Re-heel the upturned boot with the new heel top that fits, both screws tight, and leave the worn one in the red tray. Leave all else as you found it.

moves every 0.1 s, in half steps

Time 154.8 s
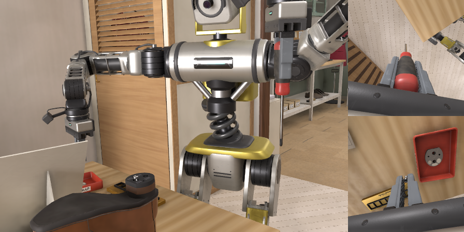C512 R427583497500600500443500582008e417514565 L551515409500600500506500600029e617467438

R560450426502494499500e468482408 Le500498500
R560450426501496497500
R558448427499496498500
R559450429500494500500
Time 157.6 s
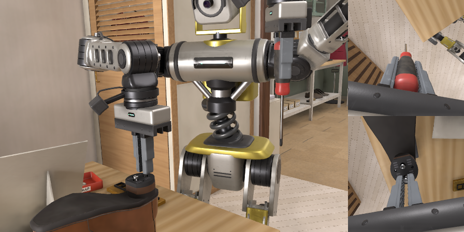C512 R484558405500600500428500569008e451502470 L551515409500600500506500600029e617467438

R500508500
R500506500
R500506500
hold
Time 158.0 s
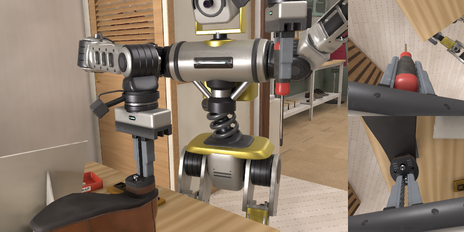C512 R484559405500600500428500569008e451503470 L551515409500600500506500600029e617467438

hold
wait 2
R500502500500500500508
hold
hold
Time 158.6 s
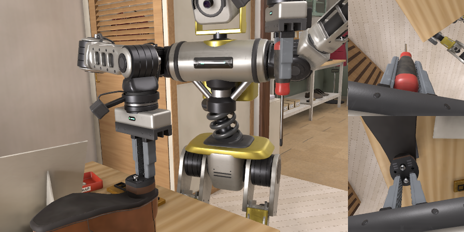C512 R484560405500600500428500569016e450503470 L551515409500600500506500600029e617467438

hold
R497478504
R496442509
R489428529
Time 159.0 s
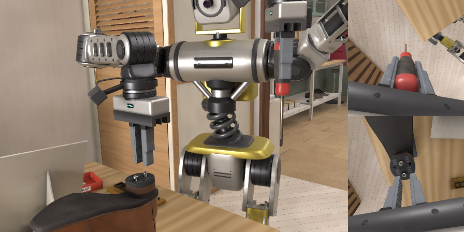C512 R483552407500600500428500569016e450500470 L551515409500600500506500600029e617467438

R477446558
R467462577e434470554 L475498500
R465468586 L433498498500502500500
R461472587 L404498496500504500500
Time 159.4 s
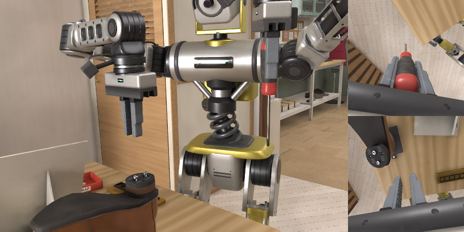C512 R476543424500600499428500569016e437493482 L542515409500600501507499600029e611465436

R460476588 L394500494500504500500
R461478590 L395500496498504501500
R460478588 L398498497498504501500
R458482589 L397498495498504501500
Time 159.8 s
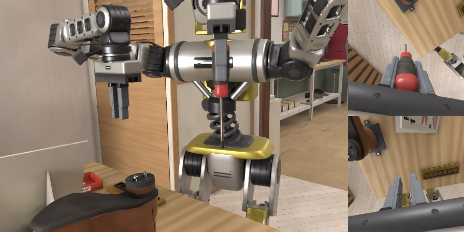C512 R468538441500600499428501569016e424492498 L521514408500600500509500600029e589462432

R455486589 L397500495501504502500
R454486587e464502588 L397500495501504502500
R455486589 L397498495498504501500
R455486589 L401500495498504501500
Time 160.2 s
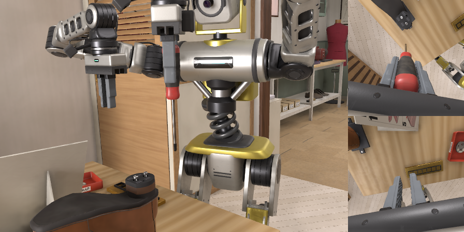C512 R457535462500600499428501569016e415493517 L496514406500600500513500599029e565466432

R455486589 L409504496498504501500
R467490568 L434516495498504501500
R484496534 L467532498500504500500
L491532496500504500500
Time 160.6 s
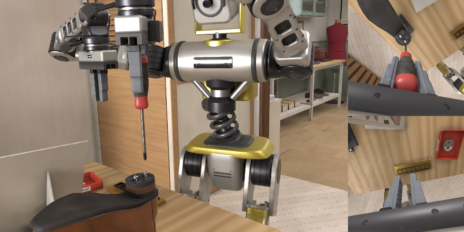C512 R451533474500600499428501569016e412497532 L483519406500600500516500599029e549473435

L499518498
hold
hold
L502498499
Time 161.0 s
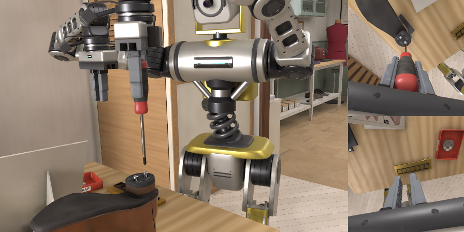C512 R451533474500600500428500569016e412497532 L483520406500600500517500599029e549474434

hold
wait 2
L502498499
hold
hold
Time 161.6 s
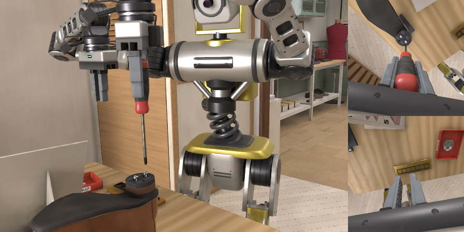C512 R451533474500600500428500569016e412497532 L484520406500600500517500599029e550474434

hold
L500512500500474500500
L500522500500452500500
L500522500500466500500
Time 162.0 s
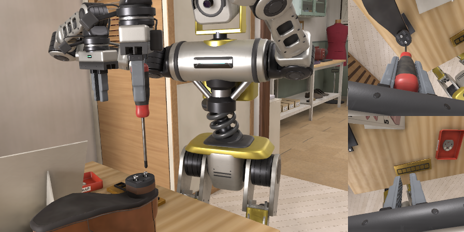C512 R451533474500600500428500569016e412497532 L484523406500600500499500600029e550474434

L500518500500496500500
L500512500500548500500
L500506500500592500500
L500506500500612500500
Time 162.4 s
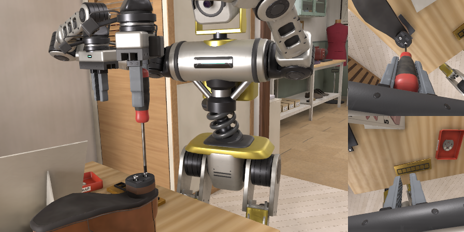C512 R451533474500600500428500569016e412497532 L484525406499600500528500596029e551475433

L502506499500616500500
L502506499500616500500
L500504500499616498500e498508496
L500504500499616498500
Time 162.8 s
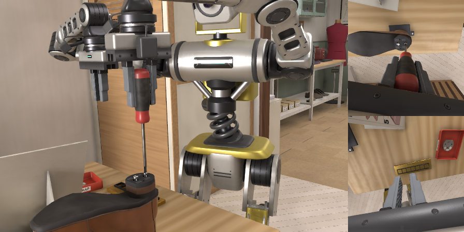C512 R451533474500600500428500569016e412497532 L484525406499600501592500540029e551477431

L502504499500616500500
L502504499500616500500
L502504499500616500500
L500504500499616498500
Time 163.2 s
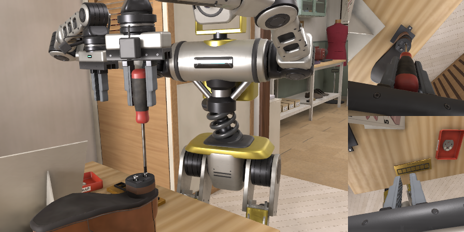C512 R451533474500600500428500569016e412497532 L484525406500600500589500455029e552480429

L499504498501616497500
L501504497502616499500
L502504499500616500500
L502504499500616500500
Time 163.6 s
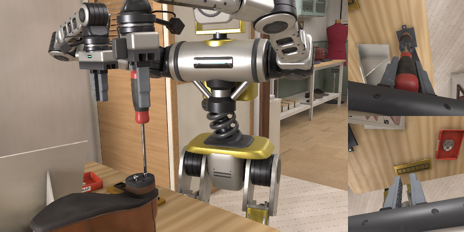C512 R451533474500600500428500569016e412497532 L484525406500600500523500403029e551482428

L499504498500616500500
L499504498501616497500
L499504498499616498500e500504500
L500504500500616500500
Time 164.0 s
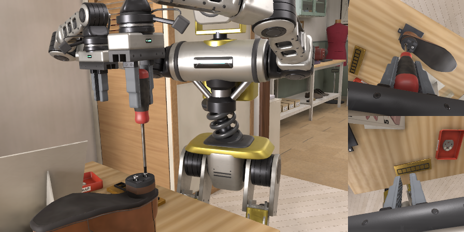C512 R451533474500600500428500569016e412497532 L484525405500600499440500420029e551484427

L501504497500616500500
L499504498500616500500
L499504498499616498500
L500504500499616498500
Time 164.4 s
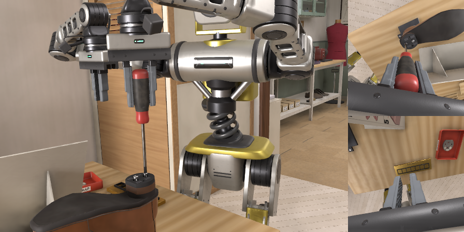C512 R451533474500600500428500569016e412497532 L484525405500600499400500495029e551486426

L500504500499616498500
L500504500500616500500
L499504498502608499500
L499504498501568497500
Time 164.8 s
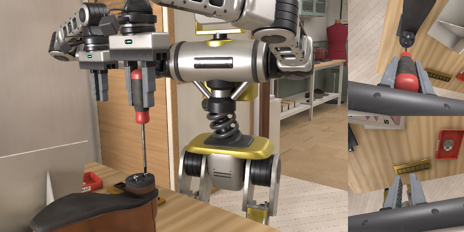C512 R451533474500600500428500569016e412497532 L484525405499600500430499571029e551488426

L500504500499524498500
hold
hold
hold
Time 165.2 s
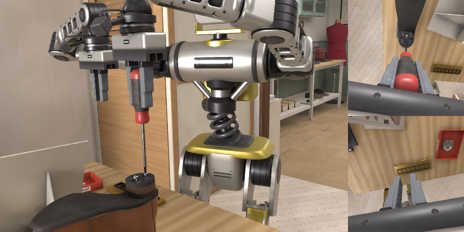C512 R451533474500600500428500569016e412497532 L484525405499600500438500578029e551488426

L500496500500478500500
L500492500500452500500
L500492500500422500500
L502496499500396500500
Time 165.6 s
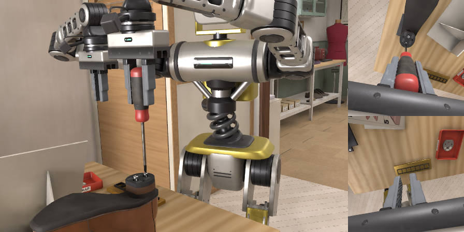C512 R451533474500600500428500569016e412497532 L484524405499600499415500552029e551487426

L502498499500384500500e500486504
L502500499500384500500
L500498500500384500500
L500500500501382502500
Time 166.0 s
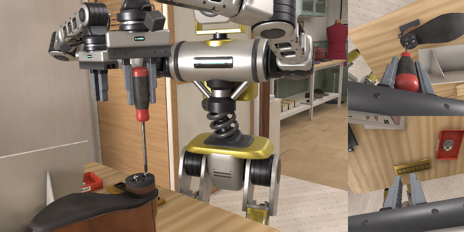C512 R451533474500600500428500569016e412497532 L484524405500600499405500468029e551485427

L500500500500382500500
L501500502500384500500
L501498502500384500500
L500498500500382500500
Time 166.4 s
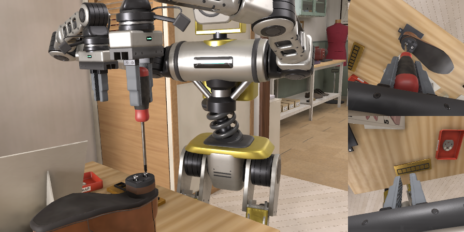C512 R451533474500600500428500569016e412497532 L484524405501600500466500406029e551483428

L500500500500382500500e499488507
L501500502498382501500
L501498502498382501500
L500500500500382500500
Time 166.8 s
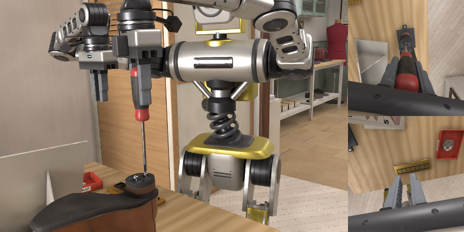C512 R451533474500600500428500569016e412497532 L484524406500600500552500415029e551481429

L498500501500384500500
L500500500500384500500
L500498500500382500500
L500500500500382500500e499486510
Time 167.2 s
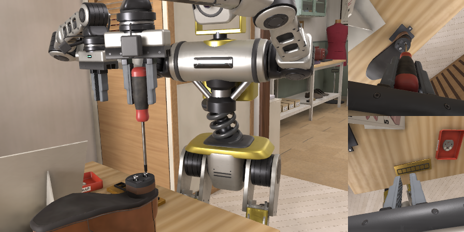C512 R451533474500600500428500569016e412497532 L484524406500600500599500487029e551479430

L498500501500382500500
L498500501500388500500
L500506500500412500500
L500510500500448500500
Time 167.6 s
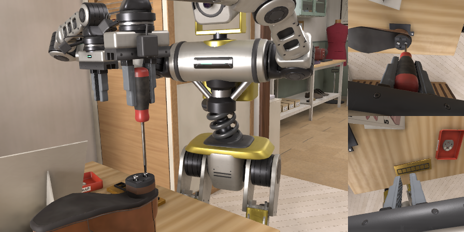C512 R451533474500600500428500569016e412497532 L484525406500600500578500562029e551477431

L500508500500518500500
L502504499500582500500
L502504499500612500500
L502504499500618500500
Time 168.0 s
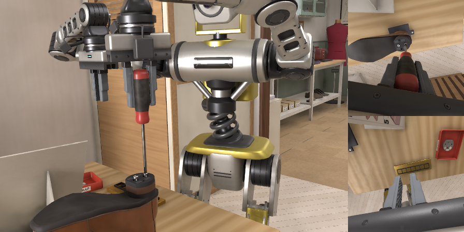C512 R451533474500600500428500569016e412497532 L484525406500600500597500524029e551478430

L502504499500618500500
L502504499500618500500
L502504499499618498500
L499504498499620498500e496508497
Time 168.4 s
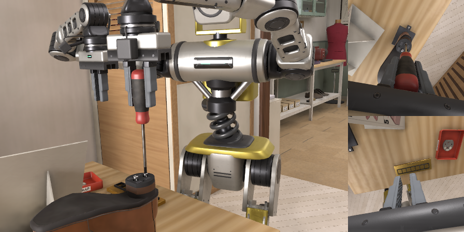C512 R451533474500600500428500569016e412497532 L484525406500600500580500440029e552481429

L501504497502620499500
L501504497502618499500
L502504499500618500500
L500504500500618500500
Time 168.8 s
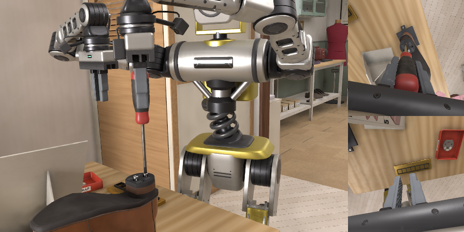C512 R451533474500600500428500569016e412497532 L484525406500600500504500400029e551483428

L499504498500618500500
L499504498499618498500
L499504498500618500500
L499504498502618499500
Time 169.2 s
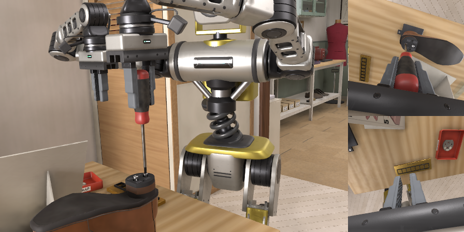C512 R451533474500600500428500569016e412497532 L484525405500600499425500433029e551485427

L499504498500618500500
L500504500500618500500
L500504500500618500500e501502497
L500504500499618498500
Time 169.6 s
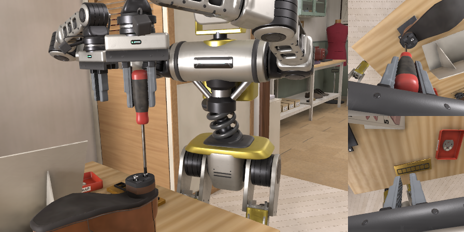C512 R451533474500600500428500569016e412497532 L484525405499600499401500515029e551486426

L500504500499618498500
L500504500502610499500
L502504499502570499500
L500504500
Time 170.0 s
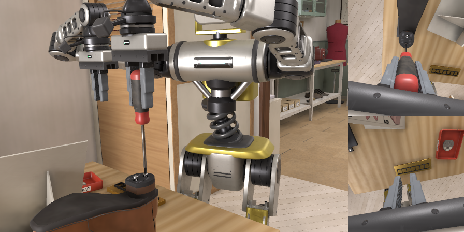C512 R451533474500600500428500569016e412497532 L484525405499600500437500577029e551487426

hold
hold
L502496499500480500500
L502492499500452500500
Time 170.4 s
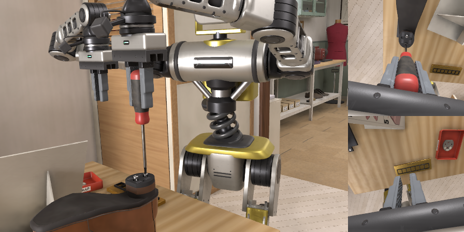C512 R451533474500600500428500569016e412497532 L484525405499600500433500574029e551487426

L500492500500422500500
L500496500500396500500
L500498500500384500500
L500500500500384500500
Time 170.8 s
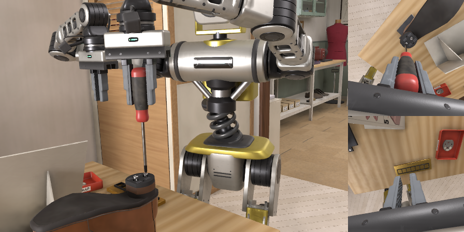C512 R451533474500600500428500569016e412497532 L484524405500600499401500511029e551486427

L500500500500384500500
L502498499500382500500
L501498502500382500500e504486507
L501500502500382500500
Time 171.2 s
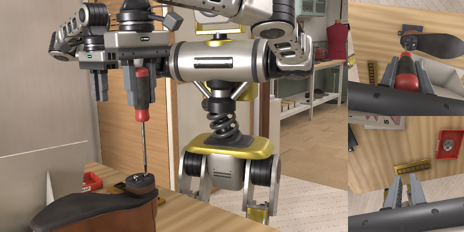C512 R451533474500600500428500569016e412497532 L484524405501600500429500430029e551484428

L500500500498384501500
L500500500498384501500
L501500502501382502500
L501500502501382502500
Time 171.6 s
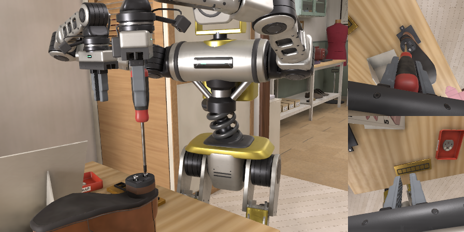C512 R451533474500600500428500569016e412497532 L484524406501600500499500400029e551482428

L502498499500382500500
L500498500500382500500
L498500501500382500500
L498500501500384500500e498486508
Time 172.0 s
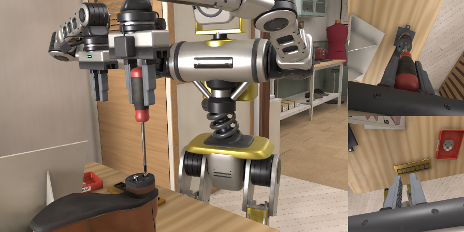C512 R451533474500600500428500569016e412497532 L484524406500600500584500446029e551481429

L500498500500384500500
L500498500500382500500
L500500500500382500500
L500500500500388500500
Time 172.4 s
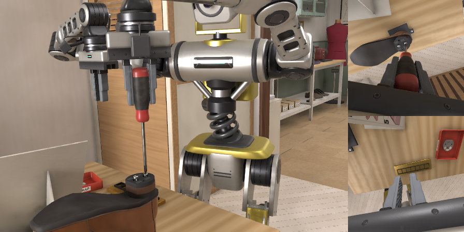C512 R451533474500600500428500569016e412497532 L484524406500600500595500532029e551478430

L498506501500412500500
L500512500500448500500
L500508500500518500500
L502504499500582500500
